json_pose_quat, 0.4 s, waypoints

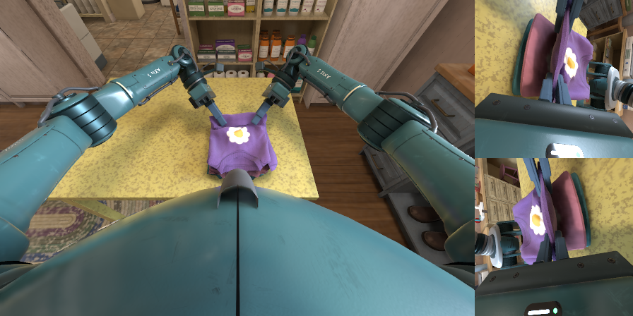R 517 -56 881, -47 58 -66, 82 1 -57, 8. L 513 48 879, -48 -57 -67, -82 1 58, 8. Base. Head 0 56. Camera 100 0 1281, 56 0 -83, 0 -100 0
{"right": {"position": [0.517, -0.056, 0.881], "rotation": [0.410, -0.704, -0.580, -0.002], "gripper": 0.008}, "left": {"position": [0.513, 0.048, 0.879], "rotation": [0.406, 0.704, -0.583, -0.005], "gripper": 0.008}, "base": [0.000, 0.000, 0.000], "head": [0.002, 0.979]}

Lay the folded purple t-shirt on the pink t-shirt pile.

{"right": {"position": [0.522, -0.057, 0.874], "rotation": [0.414, -0.704, -0.577, 0.002], "gripper": 0.005}, "left": {"position": [0.519, 0.048, 0.872], "rotation": [0.409, 0.703, -0.581, -0.008], "gripper": 0.004}}
